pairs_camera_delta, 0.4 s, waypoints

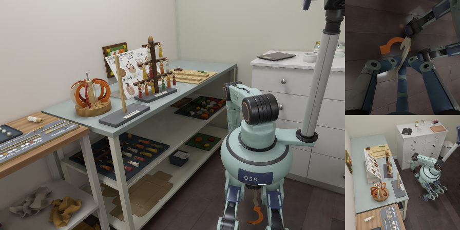R 455 405 1523, 25 94 -24, -92 15 -36, 1, tips 0 -12 146, 5 3 146, -7 3 146. Base. Camera 1283, -7 -91 -40

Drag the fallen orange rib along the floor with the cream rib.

position x=+15 y=+41 z=-2 rotation rx=-1.4 ry=-1.4 rz=+1.2 grip=+6 thumb thumb_x=+0 thumb_y=+20 thumb_z=-12 index index_x=-12 index_y=-17 index_z=-12 middle middle_x=+9 middle_y=-14 middle_z=-8 | base forward=+0 left=+0 turn_left=+0.0
